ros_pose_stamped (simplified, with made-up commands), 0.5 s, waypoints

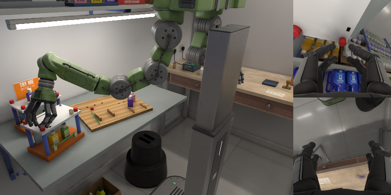R 10 -591 127, 0 0 -100, 97 -24 0, 126, tips 18 -74 147, 18 74 147, -18 74 147, -18 -74 147. L 355 666 196, -22 47 -86, -89 -45 -1, 31, tips 19 22 147, 18 -24 147, -18 -20 146, -18 20 146. Base. Camera -438 958 677, 57 -70 -44, -77 -64 2
right_pose: {position: {x: 0.0099, y: -0.5911, z: 0.1269}, orientation: {x: -0.788, y: -0.616, z: 0.001, w: 0.001}}
right_gripper: {position: 0.1261}
right_thumb: {thumb_x: 0.0184, thumb_y: -0.0739, thumb_z: 0.1467}
right_index: {index_x: 0.0184, index_y: 0.0737, index_z: 0.1467}
right_middle: {middle_x: -0.0184, middle_y: 0.0737, middle_z: 0.1467}
right_ring: {ring_x: -0.0184, ring_y: -0.0737, ring_z: 0.1467}
left_pose: {position: {x: 0.3549, y: 0.6661, z: 0.1956}, orientation: {x: -0.822, y: 0.502, z: 0.226, w: 0.146}}
left_gripper: {position: 0.0305}
left_thumb: {thumb_x: 0.0186, thumb_y: 0.0225, thumb_z: 0.1467}
left_index: {index_x: 0.0184, index_y: -0.0240, index_z: 0.1465}
left_middle: {middle_x: -0.0184, middle_y: -0.0201, middle_z: 0.1462}
left_ring: {ring_x: -0.0184, ring_y: 0.0200, ring_z: 0.1460}
base: {forward: 0.0000, left: 0.0000, turn_left: 0.000}

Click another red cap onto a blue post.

right_pose: {position: {x: 0.0098, y: -0.5907, z: 0.1270}, orientation: {x: -0.784, y: -0.621, z: -0.002, w: -0.001}}
right_middle: {middle_x: -0.0184, middle_y: 0.0736, middle_z: 0.1467}
right_ring: {ring_x: -0.0184, ring_y: -0.0736, ring_z: 0.1467}
left_pose: {position: {x: 0.3550, y: 0.6661, z: 0.1973}, orientation: {x: -0.822, y: 0.502, z: 0.226, w: 0.145}}
left_gripper: {position: 0.0181}
left_thumb: {thumb_x: 0.0187, thumb_y: 0.0163, thumb_z: 0.1468}
left_index: {index_x: 0.0184, index_y: -0.0176, index_z: 0.1465}
left_middle: {middle_x: -0.0184, middle_y: -0.0167, middle_z: 0.1464}
left_ring: {ring_x: -0.0184, ring_y: 0.0174, ring_z: 0.1461}
base: {forward: 0.0001, left: -0.0001, turn_left: 0.000}
